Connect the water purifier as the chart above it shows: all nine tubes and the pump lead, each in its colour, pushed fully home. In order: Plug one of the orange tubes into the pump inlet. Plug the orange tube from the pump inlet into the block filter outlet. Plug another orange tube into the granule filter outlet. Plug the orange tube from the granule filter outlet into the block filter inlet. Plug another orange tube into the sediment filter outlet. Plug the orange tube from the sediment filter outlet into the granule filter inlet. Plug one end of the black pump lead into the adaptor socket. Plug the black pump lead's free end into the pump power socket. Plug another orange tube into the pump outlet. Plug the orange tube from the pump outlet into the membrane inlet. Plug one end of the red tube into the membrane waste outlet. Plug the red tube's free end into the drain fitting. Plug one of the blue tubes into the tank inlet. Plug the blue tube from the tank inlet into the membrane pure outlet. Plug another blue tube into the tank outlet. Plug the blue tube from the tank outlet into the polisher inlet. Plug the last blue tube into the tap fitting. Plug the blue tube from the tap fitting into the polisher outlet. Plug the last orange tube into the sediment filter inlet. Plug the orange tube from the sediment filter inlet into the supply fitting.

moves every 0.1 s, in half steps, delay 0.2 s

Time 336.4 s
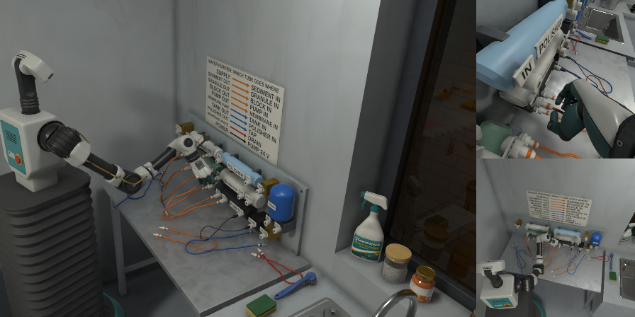C527 R478751691526588540556520420006t518532606i518562608m506543574r490541565l478539559e390737647

R416442443505482487500
R429444450503468488500
R453452463496454489500
R478462479488442489500
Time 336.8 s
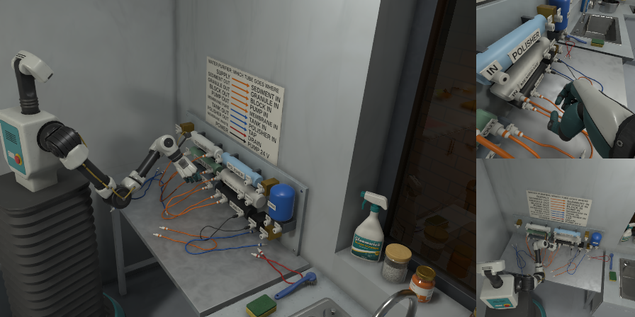C527 R461740680531582547566517426005t517532606i518562608m506543574r490540566l479539560e382747632

R497472495482440490500
R514488509480444496500
R534506522480450506500
R543518528483464513500
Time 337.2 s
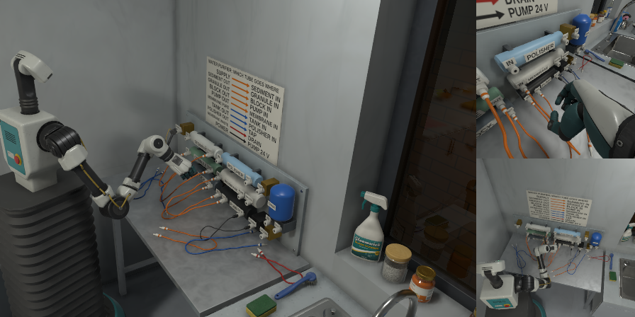C527 R457734677517585549591506458005t517532606i518562608m506543574r490540566l479539560e389744616

R539530527490484516500
R526530520497500514500
R512520511500504508500
R503510505499504504500
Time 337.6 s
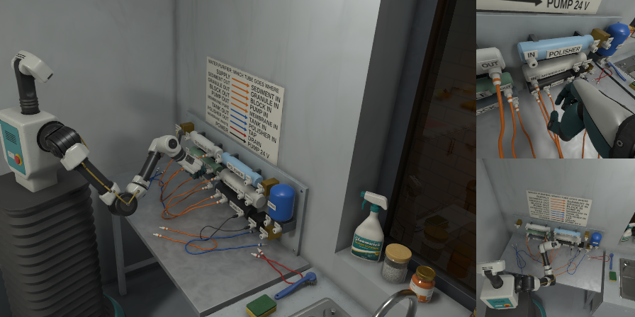C527 R465739682499591542597512477005t517532606i518562608m506543574r490540566l479539560e396740619

R500502500500502502500
hold
hold
hold
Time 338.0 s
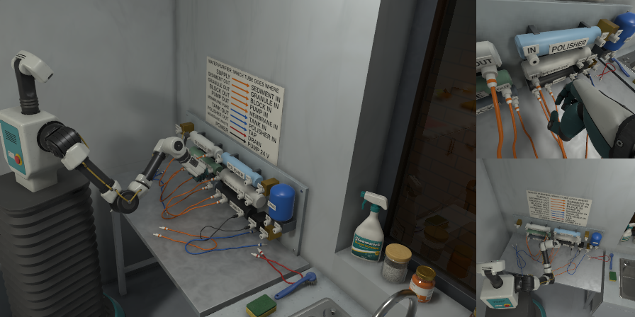C527 R467742682497591542596515475005t517532606i518562608m506543574r490540566l479539560e396740620

B500499500
B499496499
B498491499
B498486499
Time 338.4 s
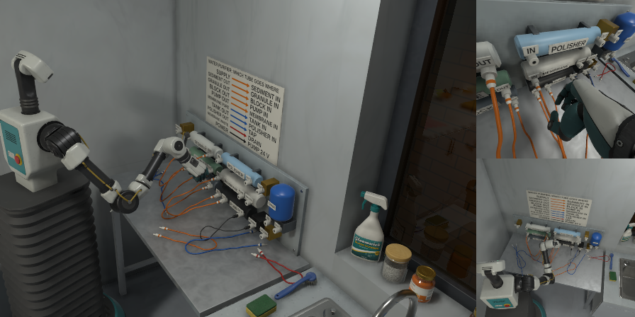C527 R467742682497591542596515475005t517532606i518562608m506543574r490540566l479539560e397740620

B497481499
B496476498
R498496500 B495472497
B494469497
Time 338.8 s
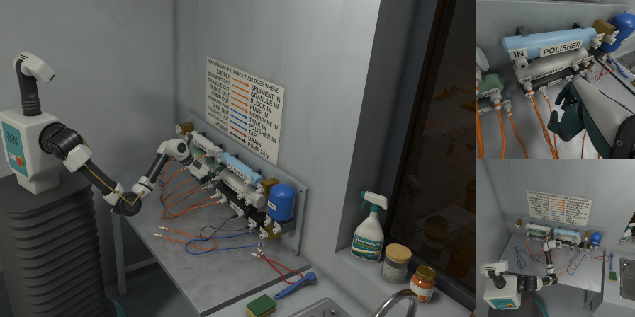C527 R474742674497591542595515474005t517532606i518562608m506543574r490540566l479539560e402739613

B493465497
B493462497
B492458497
B492456496
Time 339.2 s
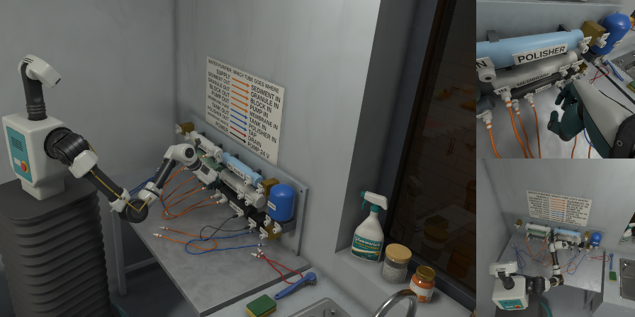C527 R483742662498591542595515474005t517532606i518562608m506543574r490540566l479539560e412739601

B492455496
B491452496
B491452496
B491452496
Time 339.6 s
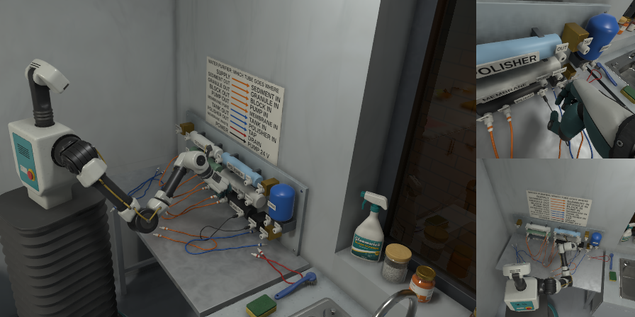C527 R497742645498591542595515472005t517532606i518562608m506543574r490540566l479539560e425740585

B491452496
B491452496
B492454496
B492455496
